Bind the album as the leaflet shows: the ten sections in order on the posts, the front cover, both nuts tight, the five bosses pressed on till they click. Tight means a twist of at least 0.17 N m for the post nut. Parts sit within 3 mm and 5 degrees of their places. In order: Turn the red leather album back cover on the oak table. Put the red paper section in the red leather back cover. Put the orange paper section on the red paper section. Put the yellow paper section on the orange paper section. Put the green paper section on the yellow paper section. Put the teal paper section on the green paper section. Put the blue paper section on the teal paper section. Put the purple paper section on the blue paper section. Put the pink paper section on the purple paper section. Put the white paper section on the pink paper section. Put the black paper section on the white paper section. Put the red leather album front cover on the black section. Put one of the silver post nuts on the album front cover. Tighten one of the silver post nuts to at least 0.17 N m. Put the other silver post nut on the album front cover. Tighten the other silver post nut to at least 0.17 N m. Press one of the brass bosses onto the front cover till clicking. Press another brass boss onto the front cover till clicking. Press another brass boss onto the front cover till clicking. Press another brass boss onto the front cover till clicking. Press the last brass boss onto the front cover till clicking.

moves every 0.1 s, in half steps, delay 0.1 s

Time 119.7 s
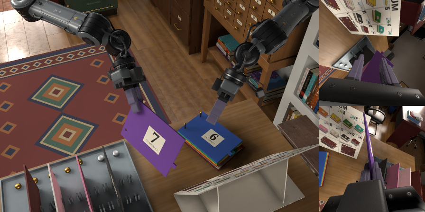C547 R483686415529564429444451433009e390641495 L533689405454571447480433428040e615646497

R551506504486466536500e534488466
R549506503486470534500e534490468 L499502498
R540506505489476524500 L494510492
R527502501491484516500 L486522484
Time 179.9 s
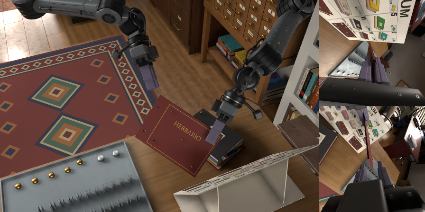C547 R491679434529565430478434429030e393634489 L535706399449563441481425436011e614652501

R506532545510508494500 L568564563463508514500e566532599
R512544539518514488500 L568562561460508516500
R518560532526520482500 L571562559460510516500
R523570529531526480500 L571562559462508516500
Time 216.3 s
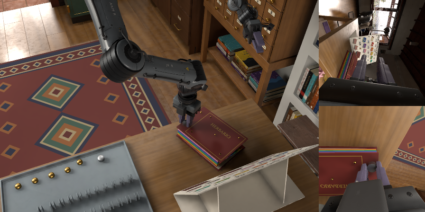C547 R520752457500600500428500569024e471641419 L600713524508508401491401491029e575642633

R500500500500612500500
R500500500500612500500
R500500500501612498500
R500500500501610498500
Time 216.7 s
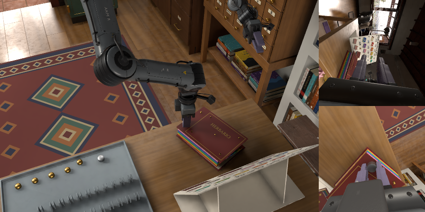C547 R520752457500600500504500600024e465647422 L600713524508508401491401491029e575642633

R499500502500610500500
R499500502500612500500
R499500502500612500500
R499500502500610500500
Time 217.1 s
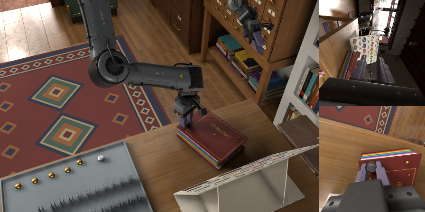C547 R520752457500600500584500555024e458654426 L600713524508508401491401491029e575642633

R499500502500610500500
R501500502500612500500
R501500502500612500500
R501500502500612500500
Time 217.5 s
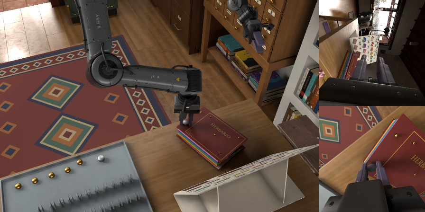C547 R520752457500600500596500474024e454660431 L600713524508508401491401491029e575642633

R501500502500610500500
R501500502501610498500e486520521
R501500502501612498500
R502500501500612500500
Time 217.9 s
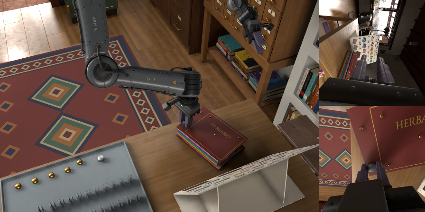C547 R520752457500600500553500415024e451663435 L600713524508508401491401491029e575642633

R502500501500612500500
R502500501498610499500
R502500501498610499500
R502500501498612499500
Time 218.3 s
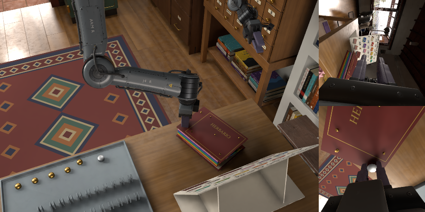C547 R520752457499600500472500404024e448669442 L600713524508508401491401491029e575642633

R502500501498612499500
R502500501498610499500
R502500501498608499500
R502500501500574500500
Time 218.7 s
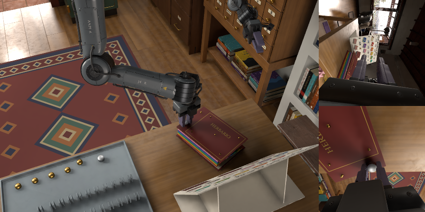C547 R520752457500600500410500457024e446674452 L600713524508508401491401491029e575642633

R500500500500528500500
hold
hold
R500500500500500500516
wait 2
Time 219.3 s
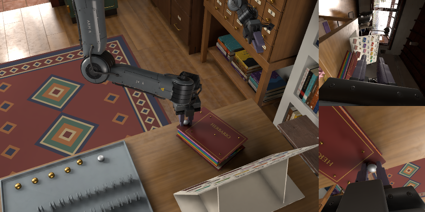C547 R520752457500600500402500479024e445676457 L600713524508508401491401491029e575642633

hold
R502500501500496500500
R502500501500462500500
R500500500500418500500
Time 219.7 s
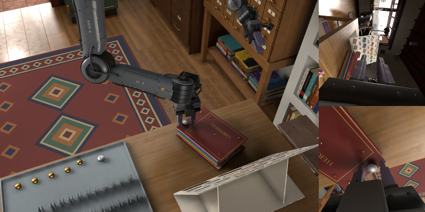C547 R520752457500600500402500478040e445676456 L600713524508508401491401491029e575642633

R499500498500394500500
R501500498500388500500
R500500500500390500500
R500500500502390501500
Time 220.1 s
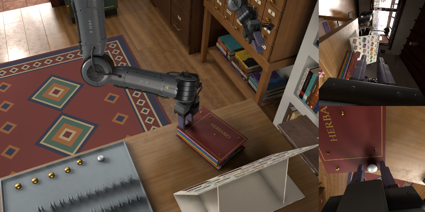C547 R520752457500600499451500413040e447670444 L600713524508508401491401491029e575642633

R500500500502390501500
R500500500500388500500
R500500500500388500500
R500500500500390500500
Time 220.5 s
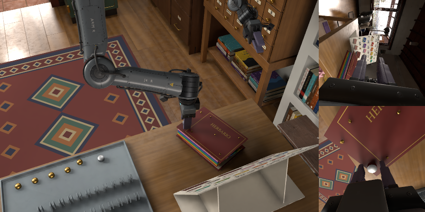C547 R520752457500600500522500402040e449666438 L600713524508508401491401491029e575642633

R500498500500390500500
R500500500500388500500
R500500500500388500500
R500500500500390500500
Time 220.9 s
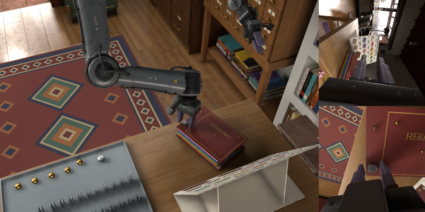C547 R520752457500600500592500462040e454660431 L600713524508508401491401491029e575642633

R500500500500390500500
R500500500499388502500
R500498500499388502500
R500498500502388501500
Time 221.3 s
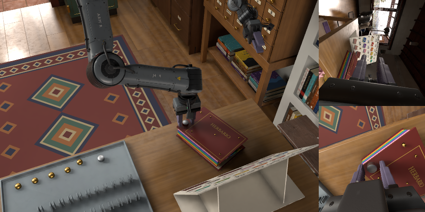C547 R520752457500600500594500534040e457656427 L600713524508508401491401491029e575642633

R498500499502390501500e522470479
R500500500500390500500
R502500501500390500500
R500500500500390500500
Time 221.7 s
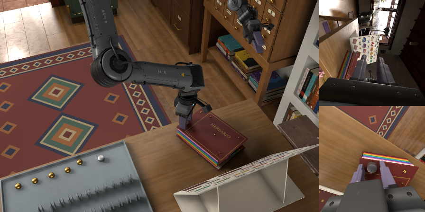C547 R520752457500600500537500593040e463649423 L600713524508508401491401491029e575642633

R500500500500388500500
R500500500502388501500
R500500500502390501500
R500498500500390500500
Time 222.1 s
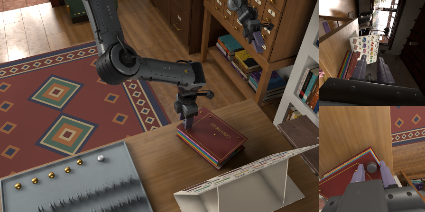C547 R520752457500600500445500584040e469642420 L600713524508508401491401491029e575642633

R500498500500388500500
R502500501500392500500
R500500500500426500500
hold
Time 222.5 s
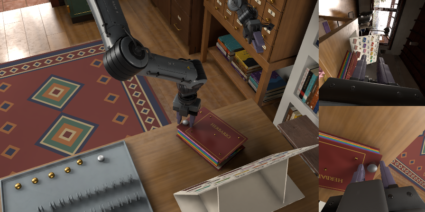C547 R520752457500600500403500526040e474638419 L600713524508508401491401491029e575642633

hold
R500500500500500500500
hold
R500500500500500500478
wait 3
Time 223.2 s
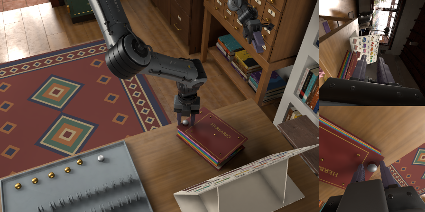C547 R520752457500600500401500513040e475637419 L600713524508508401491401491029e575642633

hold
hold
R500500500500504500500
R500500500500538500493
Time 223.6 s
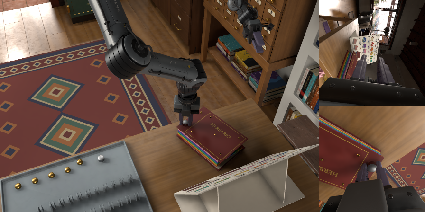C547 R520752457500600500401500514023e475637419 L600713524508508401491401491029e575642633

R500500500500582500504
R500500500500606500500
R500500500500610500500
R500500500500610500500
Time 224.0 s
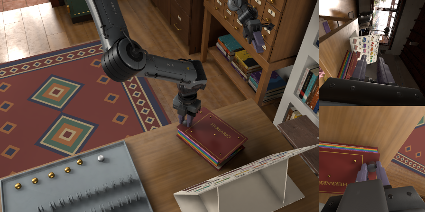C547 R520752457500600500421500561023e471641419 L600713524508508401491401491029e575642633

R500500500500612500500
R500500500500612500500
R500500500500610500500
R500500500500610500500
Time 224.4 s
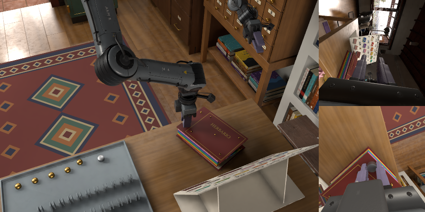C547 R520752457500600500493500600023e465647422 L600713524508508401491401491029e575642633

R499500502500612500500
R499500502498612499500
R499500502498612499500
R499502502500612500500
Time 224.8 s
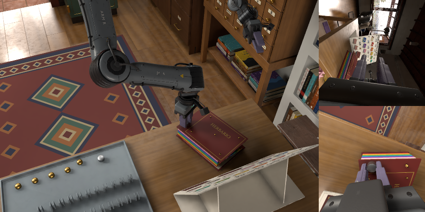C547 R520752457500600500570500571023e460653425 L600713524508508401491401491029e575642633

R499502502500610500500
R499502502500610500500
R501502502500612500500e484520518
R501502502500612500500
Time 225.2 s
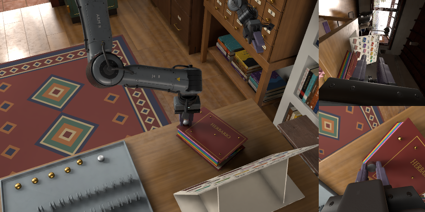C547 R520752457500600500600500495023e455658429 L600713524508508401491401491029e575642633

R501502502501610498500
R501502502501610498500
R501502502500612500500
R502502501500612500500
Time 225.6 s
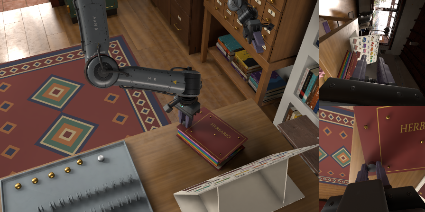C547 R520752457500600500553500415023e451664436 L600713524508508401491401491029e575642633

R502502501500610500500
R502502501498610499500
R502502501498612499500
R502502501499612498500
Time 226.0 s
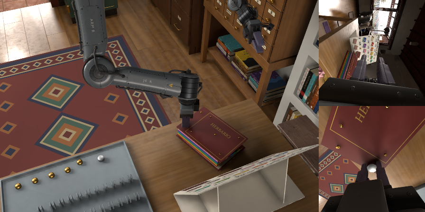C547 R520752457499600500483500402023e448669442 L600713524508508401491401491029e575642633

R502502501501612498500
R502502501500612500500e491524545
R502502501500608500500
R502502501500572500500
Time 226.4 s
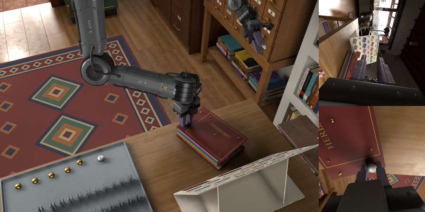C547 R520752457500600500410500457023e445675454 L600713524508508401491401491029e575642633

R502502501500530500500
hold
hold
R500500500500500500500
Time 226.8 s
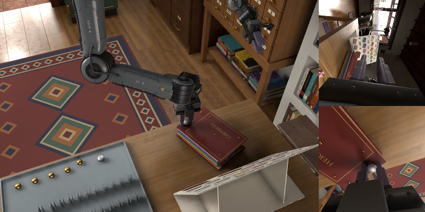C547 R520752457500600500402500480023e445676457 L600713524508508401491401491029e575642633

hold
hold
hold
R500500500500500500516
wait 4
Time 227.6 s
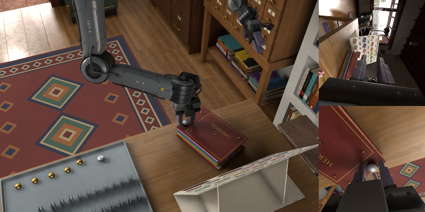C547 R520752457500600500402500480039e445676457 L600713524508508401491401491029e575642633

R502500501500470500500
R502500501500426500500
R501500498500402500500
R501500498500394500500
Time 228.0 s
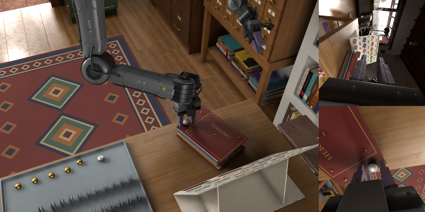C547 R520752458500600500411500455039e445675453 L600713524508508401491401491029e575642633

R500500500500394500500
R500500500500394500500
R500500500502394501500
R500500500502394501500
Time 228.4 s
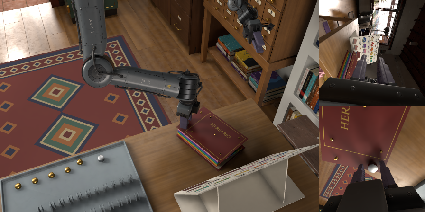C547 R520752457500600499471499404039e448670443 L600713524508508401491401491029e575642633

R500500500500394500500
R500500500500394500500
R500500500500396500500
R500500500500394500500
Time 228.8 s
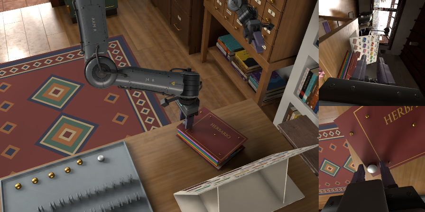C547 R520753457500600500558500418039e452663434 L600713524508508401491401491029e575642633

R500500500500394500500
R500500500502394501500
R500498500502394501500
R500498500500394500500
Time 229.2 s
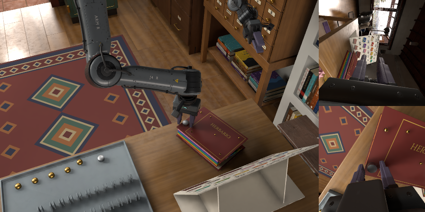C547 R520753457500600500597500476039e454659430 L600713524508508401491401491029e575642633

R500500500500394500500
R500500500500394500500
R501500498500394500500e524472480
R500500500500394500500
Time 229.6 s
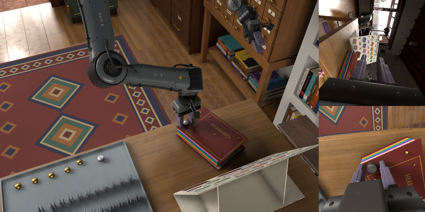C547 R520753457500600500585500553039e459654426 L600713524508508401491401491029e575642633

R500500500500394500500
R500500500500396500500
R500500500500422500500
R500498500500466500500
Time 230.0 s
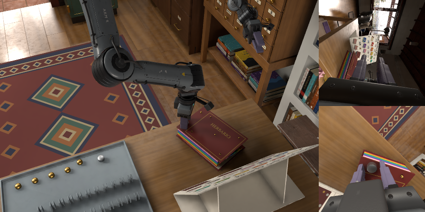C547 R520753457500600500513500599039e464648422 L600713524508508401491401491029e575642633

R499500502502492501500
R500500500
R501500498500502500477
hold
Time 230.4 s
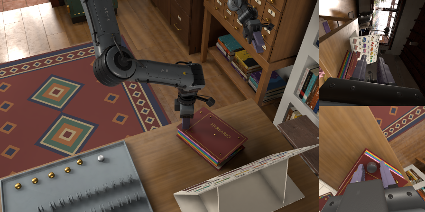C547 R520753457500600500504500600039e465647422 L600713524508508401491401491029e575642633

R500500500
hold
hold
hold
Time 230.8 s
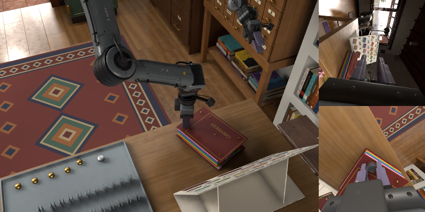C547 R520753457500600500505500600024e464647422 L600713524508508401491401491029e575642633

hold
R500500500500528500500
R500500500500574500490
R500500500500604500500
R500500500500612500500
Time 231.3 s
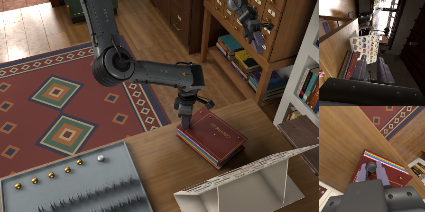C547 R520753457500600500531500595024e463649423 L600713524508508401491401491029e575642633

R500500500500612500500
R500500500500612500500
R502500501500612500500
R502500501500612500500
